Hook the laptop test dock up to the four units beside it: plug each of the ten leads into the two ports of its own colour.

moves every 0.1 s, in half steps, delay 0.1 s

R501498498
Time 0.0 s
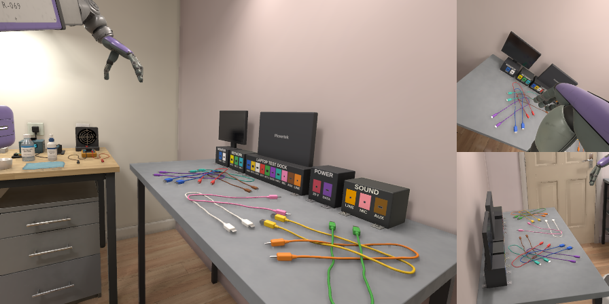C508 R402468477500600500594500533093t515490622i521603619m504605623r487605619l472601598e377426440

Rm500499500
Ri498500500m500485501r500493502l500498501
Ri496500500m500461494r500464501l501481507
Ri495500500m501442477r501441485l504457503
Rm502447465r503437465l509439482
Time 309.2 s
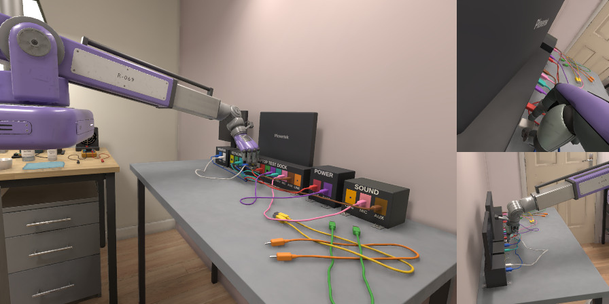C508 R526547488513598513550505413000t515535622i516562622m507532570r492529564l483531556e484492487

hold
R487496490
R476496482
R471498479
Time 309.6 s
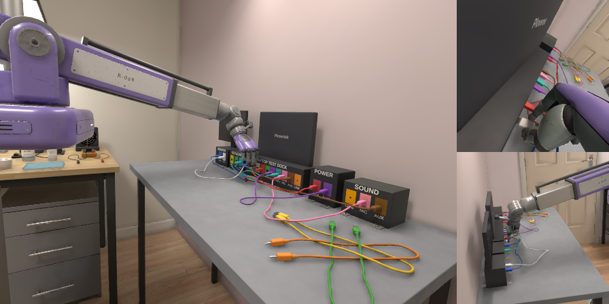C508 R525547487513598513550505413000t515535623i516562622m507532570r492529564l483531556e484492486

R476498482
R486498489
hold
hold
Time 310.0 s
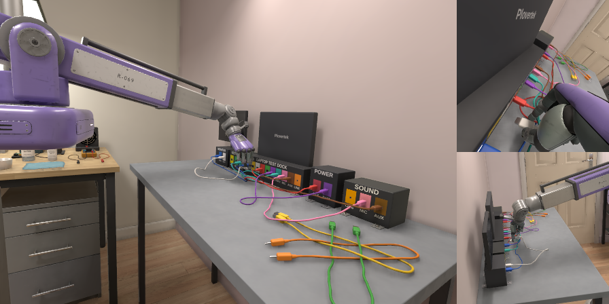C508 R521547484513598513550505414000t515535623i516562622m507532570r492529564l483531556e479492483

R499498497
hold
R501498498504500498500
R504496500509500489500
R508496503516500482500
R510496504519500477500
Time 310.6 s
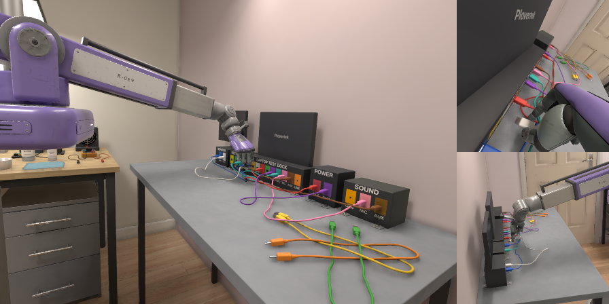C508 R521547485516597516550506414000t515535623i516562622m507532570r492529564l483531556e478492482

R510498504518500478500
R508498503514500481500
R506498501510500487500
R506498501
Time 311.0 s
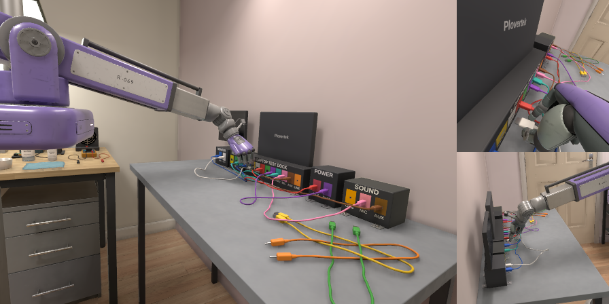C508 R524547486529592527551509415000t515535623i516562622m507532570r492529564l483531556e474494478

R506498501
R506498501
R506498501
R504500500
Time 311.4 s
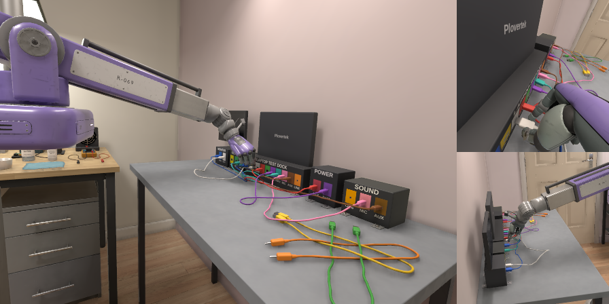C508 R525547487532590529551509415000t515535623i516562622m507532570r492529564l483531556e474494478

R504500500
R503500499t502511496i502488497
Rt502513495i502486496
Rt503515494i503484495
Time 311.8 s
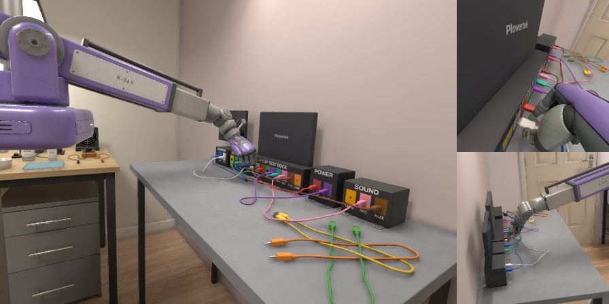C508 R526547487532590529551509415000t514536623i516562622m507532570r492529564l483531556e475495478

Rt503517494i503482495
Rt504523490i504477492m500500501
Rt505531485i505469487
Rt506532484i506468486
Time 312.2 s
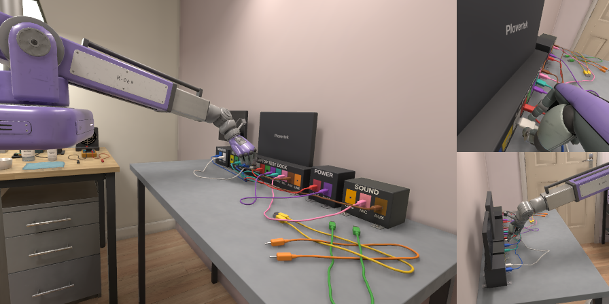C508 R526547487532590529551509415000t514536623i516562622m507532570r492529564l483531556e475495478

R503500502502502501500t506533483i506467485
R507502504503504502500
R507502507504504500500i506468486m500500499
R509502508504504500500
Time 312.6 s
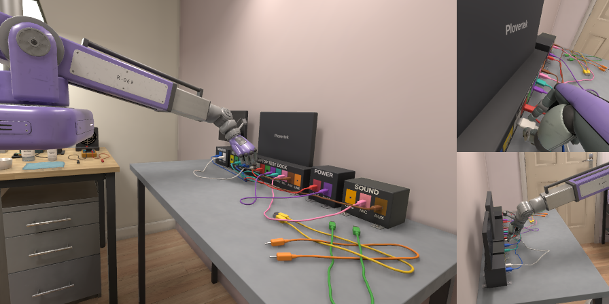C508 R526547487531590529550510414000t513536623i516561622m507532570r492529564l483531556e476495479

R510502511
R511502512502504501500
R511502512t510532484
R511502509500504500500
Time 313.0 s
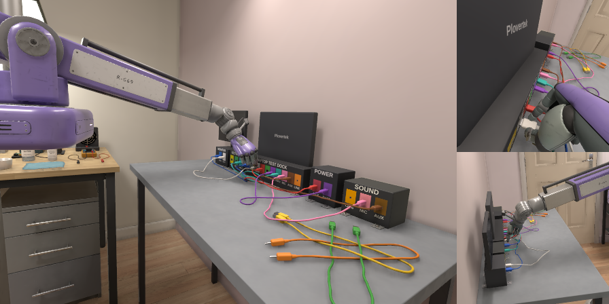C508 R528547488532590530547512413000t511537622i516562622m507533570r492529564l483531556e477494480

hold
R507502507
hold
Rt512532484i506468486
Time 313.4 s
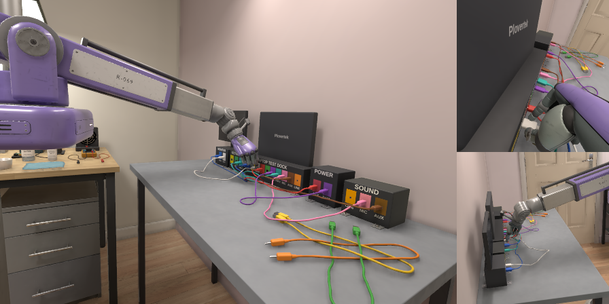C508 R528547489532590529545512411000t510537622i516562622m507533570r492529564l483531556e478495481

hold
Rt512527488i505473490
R510502506t511523491i504476492
R508502505t511520492i503479493
R500502500t511518493i503480494
R494502494t511517494i502481495
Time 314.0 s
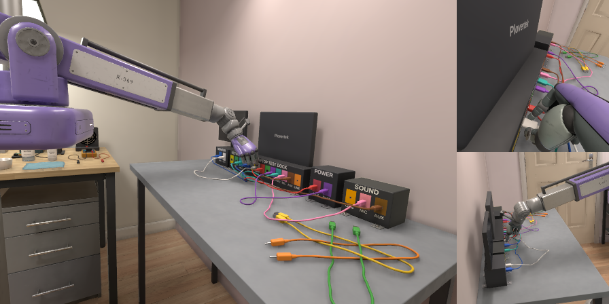C508 R528547489532590529545512412000t511538622i516563622m507533570r492529564l483531556e478495481

R491502492t510517494i503483495
R491500492t508516494i502484495
R493500493
Rt505517494i501486496
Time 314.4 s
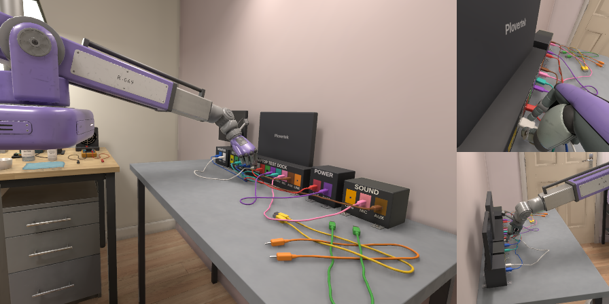C508 R527547488533590529546512412000t516535624i516561622m507532570r492529564l483531556e477495480

Rt504517494
Ri502487497
Rt502513496i501490498r500500499
R499498497t501505499i501497500
Rt500499500i500501500r499500500
R500498500r499500500
Ri499501500r500500499
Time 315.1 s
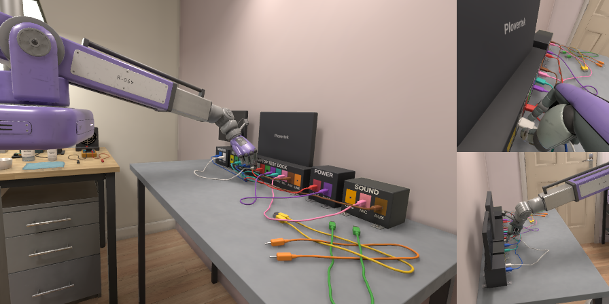C508 R527547488533590529546512412000t516534624i516562622m507532570r492529564l483531556e476495480

Rt500499500i499501500r500500499
R499494497t500497499i499502500
R493476493t500493499i499506501m500500504r500500503l500499504
R483460485500498500500i499507501m500501507r500501506l500500504
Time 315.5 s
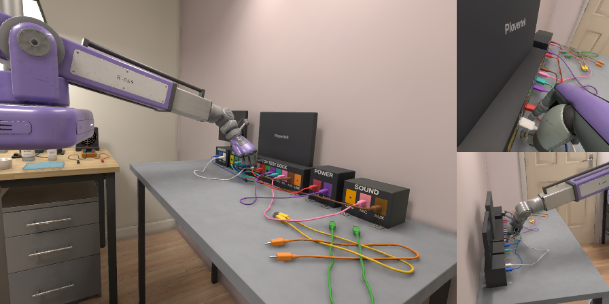C508 R527547488533590529546512412001t516533624i516564622m507532570r492529564l483531557e477494480

R467454463500492500500t500497499i500504500m499502512l500501507
R461460438499484502500t499501499i500499500m500502508l500500507
R474476420498472503500m500501504r499501504l500500506
R498490416496464502500i500497500m500501503l500500505
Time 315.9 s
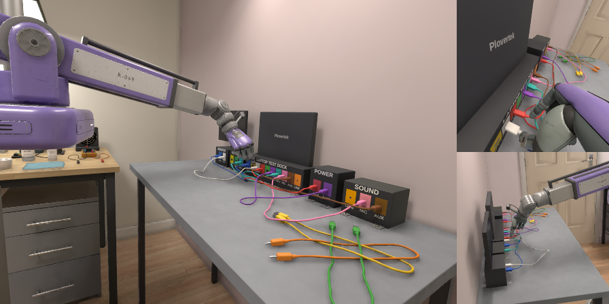C508 R521539482531590530550512414009t516528623i515569623m506534580r492530570l482531563e471488472

R514498417496460502500m500501503r499501503l500501502
R520500418496460502500m499502506r500501503l500501502
R520502418496460502500r500501503l500501502
R522502419494462501500l501501504
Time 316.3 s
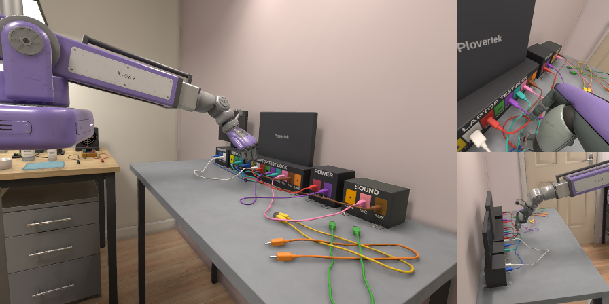C508 R522539466520592535571511430007t515529622i515566623m507535584r491531575l482531567e470486452

R522502419496462500500r500500502
R524500420496460500500l500501502
R522500419494460499500
R521500421494460499500l500500501
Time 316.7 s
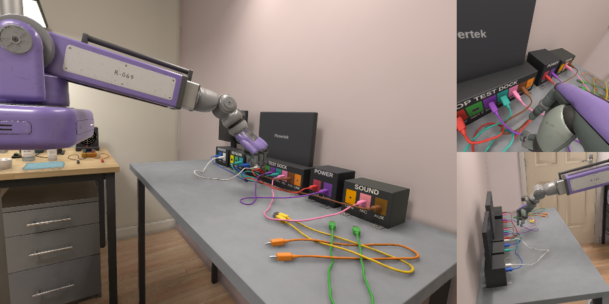C508 R526539450509593536587510452007t515529622i515566623m506536587r491531578l482532570e473486432

R521502421494460499500
R521502421494460499500
R520502423494460499500
R518502422494460499500
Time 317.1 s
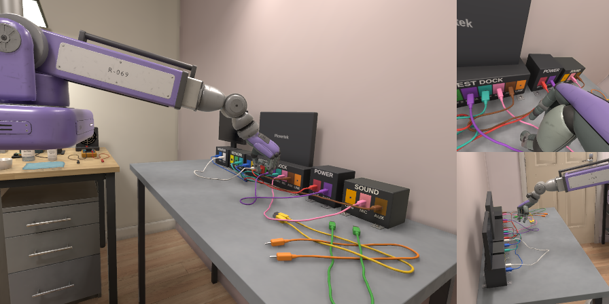C508 R530540434500594534597508478007t515529622i515566623m506536587r491531578l482532570e479486415

R520504423494460499500
R520506423494460499500
R520508423494460499500
R519510425495460497500
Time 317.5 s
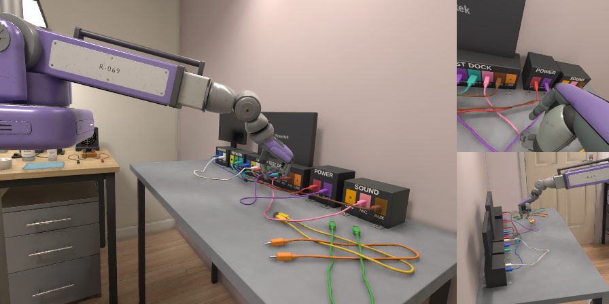C508 R534541418492595529600507505007t515529622i515566623m506536587r491531578l482532570e486487398

R519512425495460497500
R520514423495460497500
R520516423495460497500
R519516425497460498500
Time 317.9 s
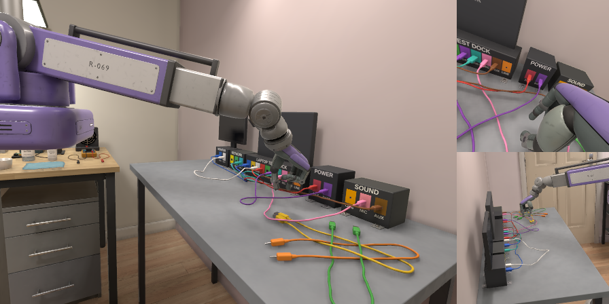C508 R538543403486596523595506532007t515529622i515566623m506536587r491531578l482532570e495489382

R517516431498464496500
R515514439498468496500
R511510453497476498500
R508506465497482498500
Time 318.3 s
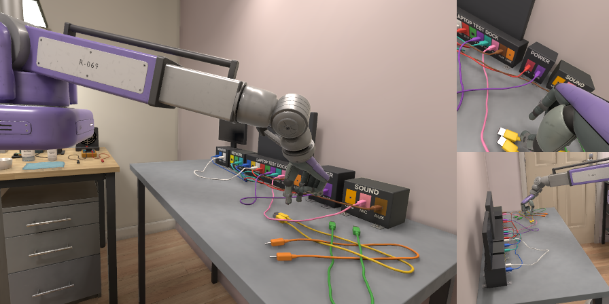C508 R541547388484597517583504555007t515529622i515566623m506536587r491531578l482532570e505493367

R503504480
hold
R500498500
R500498500
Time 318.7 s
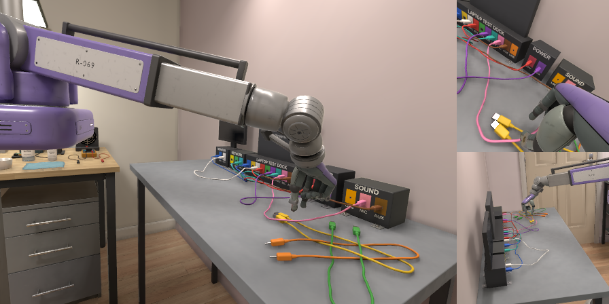C508 R542548383483597515579504561007t515529622i515566623m506536587r491531578l482532570e508494362

hold
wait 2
R498500503
hold
hold
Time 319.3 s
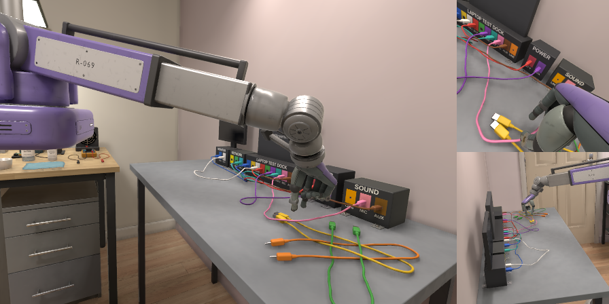C508 R543548384483598514579505561007t515529622i515566623m506536587r491531578l482532570e508494362

hold
R500512507500508496500
R499528516499518490500
R497536517499518490500
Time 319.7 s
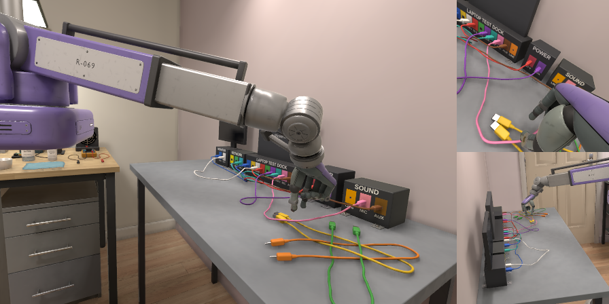C508 R543549384484598515580504560007t515529622i515566623m506536587r491531578l482532570e507494363

R497534512500514493500
R500528504
R501520503
R503510507498500499500
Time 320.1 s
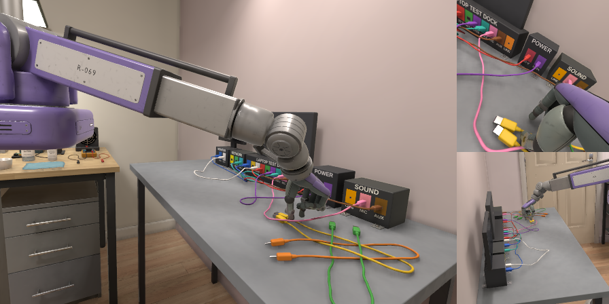C508 R543556387491598516586500552007t515529622i515566623m506536587r491531578l482532570e502501367

R506502513
R507500519
R509498520
R507498519
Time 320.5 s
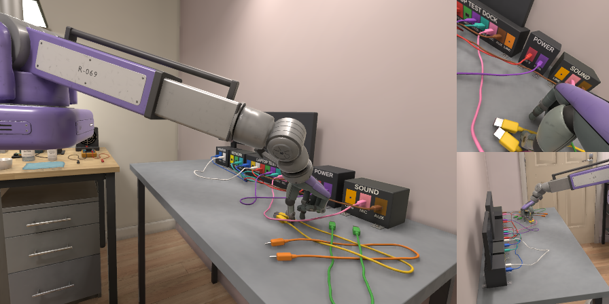C508 R544558389491598515586500552007t515529622i515566623m506536587r491531578l482532570e503502369

R507498519
R507498519
R507496519
R504482509500496500500
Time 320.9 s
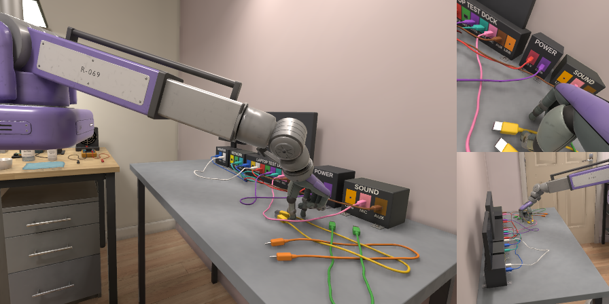C508 R546558393491598515586500552007t515529622i515566623m506536587r491531578l482532570e505502372

R501466498502490501500
R501462494502478501500
R503470492501468503500
R504480493500462504500
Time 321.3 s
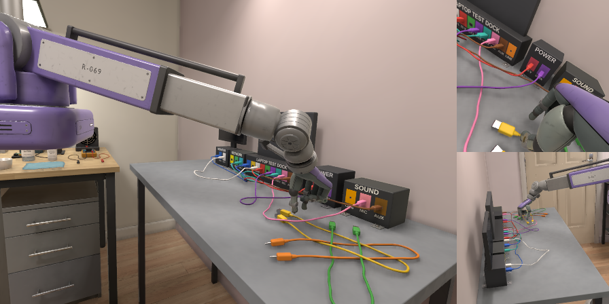C508 R547553394489598515582500558007t515529622i515566623m506536587r491531578l482532570e507498372

R504484493500460504500
R504488493500460504500
R503490492500462504500
R501492494501466503500
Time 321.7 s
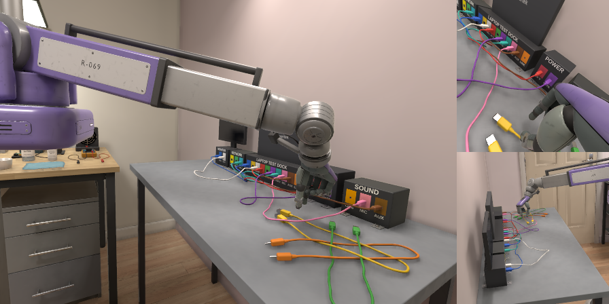C508 R547549392483598510563503578007t515529622i515566623m506536587r491531578l482532570e517495368

R503492495501468503500
R502492497501476503500
R501494498501482503500
hold
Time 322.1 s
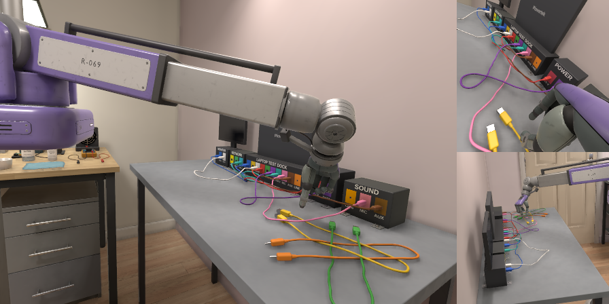C508 R548548391480598506544503590007t515529622i515566623m506536587r491531578l482532570e525494366

R498498499
hold
hold
hold
R498498499500506500500
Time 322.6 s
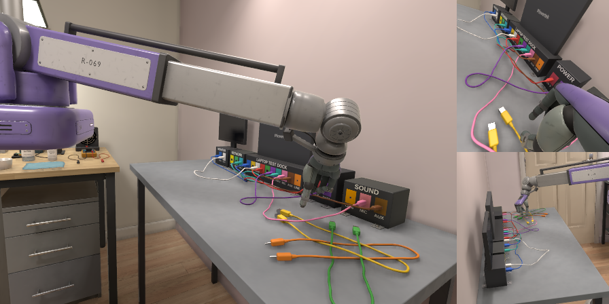C508 R548548391479598506541504591007t515529622i515566623m506536587r491531578l482532571e526494366

R497498498500514500500
R495500497498524499500
R494500494498530499500
R494498494500534500500
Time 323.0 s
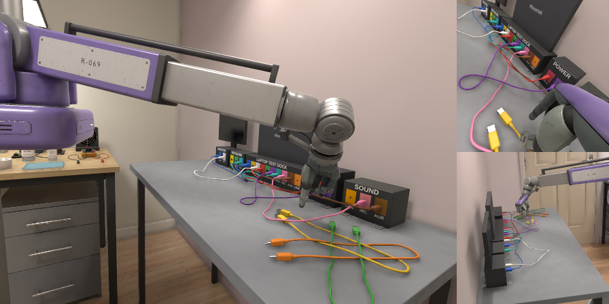C508 R547548391480598508551504586007t515529622i515566623m506536587r491531578l482532571e523494366

R494498494500534500500
R495498497500532500500
R495498497498528499500
R495498497498522499500
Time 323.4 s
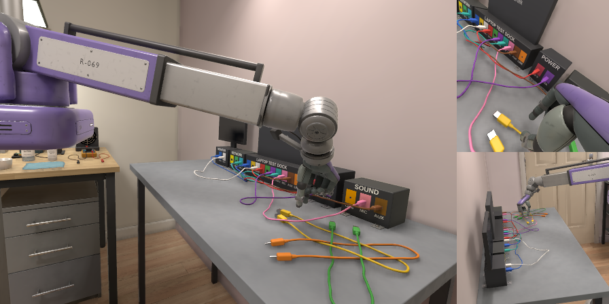C508 R547548390481597512569504572007t515529622i515566623m506536587r491531578l482532571e516494366

R497500498500516500500
R498500499500508500500
R498498499
hold
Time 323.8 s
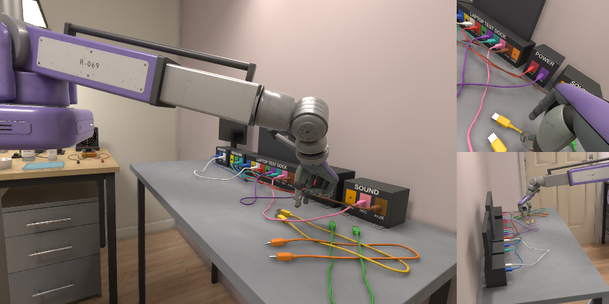C508 R546548390483598514576505565007t515529622i515566623m506536587r491531578l482532571e512493367

hold
hold
R491508511
R483518520500498500500
R476526527500496500500
